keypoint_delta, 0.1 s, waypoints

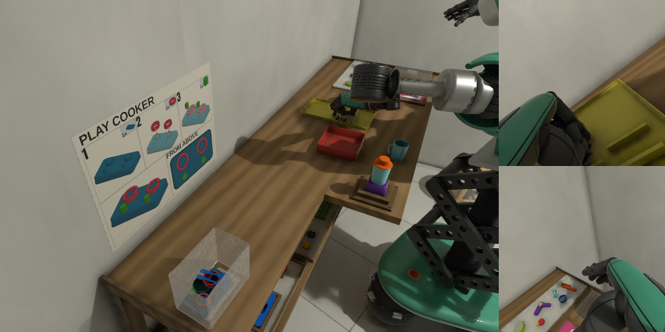R 799 344 1438, -75 64 14, 10 -10 99, 96, tips 15 -12 123, 21 106 124, 4 106 125, -13 107 122, -28 104 102. L 331 635 1194, -46 85 25, 74 53 -42, 0, tips 22 -44 81, 17 -48 125, 6 -43 74, -10 -40 66, -22 -39 60. Base. Camera 650, 0 60 80, 100 0 0

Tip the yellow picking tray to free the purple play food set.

R500500500t500500500 L500499499505504498498499502t500499500i500500500m500500500r500500501l500500500
